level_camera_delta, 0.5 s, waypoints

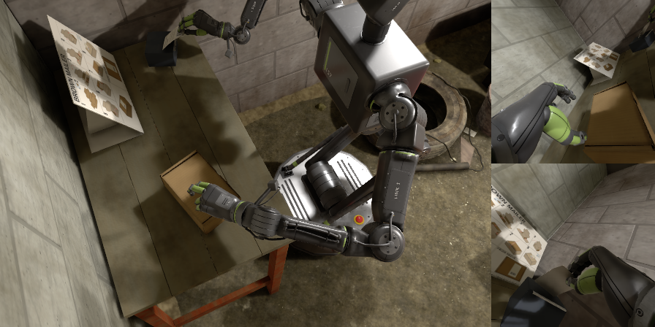R -262 1052 1165, -91 39 15, -40 -92 -1, 0, tips 15 40 124, 24 53 125, 7 51 126, -10 42 57, -21 41 52. L -135 1026 460, -47 84 26, 74 54 -41, 70, tips 15 -4 124, 24 -89 126, 6 -89 125, -10 -40 66, -22 -39 60. Base. Camera 1995, -2 87 49, 100 2 0

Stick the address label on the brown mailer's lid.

R511472449500491500500t501507497i499498499m499496497r500500500l500500500 L500500500500500500499t500500500i500500500m500501500r500500500l500500500 B500500500
